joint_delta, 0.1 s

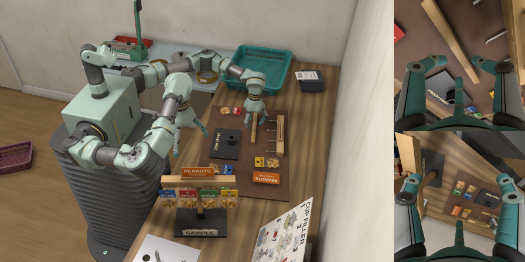R joints 111 21 -74 108 -112 133 135, 379 -55 1070, 0 0 -100, 0 100 0, 142, tips 0 -82 147, 71 41 147, -71 41 147. L joints 87 50 -88 79 -126 108 2, 559 372 827, 0 0 -100, 99 13 0, 54, tips 0 35 147, 30 -17 146, -30 -17 146. Torso joints 262. Base. Camera 758 -903 1950, -27 69 -68, 95 31 -5

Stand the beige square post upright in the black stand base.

L496499500499500496501501t500500500i500500500m499500500
